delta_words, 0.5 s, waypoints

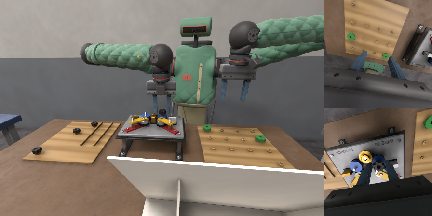R -2 249 577, 1 100 -2, 100 -1 -7, 38. L 263 187 546, 0 100 0, -100 0 9, 60. Camera 376, 0 38 92, 100 1 0

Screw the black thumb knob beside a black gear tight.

R right 1 tipnear 1 ccw 32 close 35 L right 0 tipaway 0
